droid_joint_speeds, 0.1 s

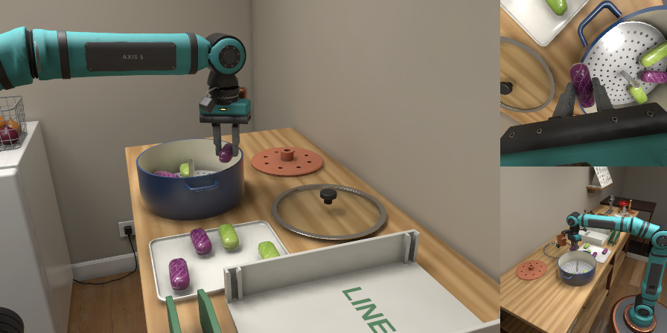R joints 9 -1 95 0 86 -58, 642 -94 1014, 0 0 -100, -75 66 0, 30. Camera 192 -942 1381, 48 79 -39, 85 -53 -2

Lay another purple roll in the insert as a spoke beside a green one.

[-0.39, 0.03, -0.02, 0.02, -0.03, 0.95, 0.74]
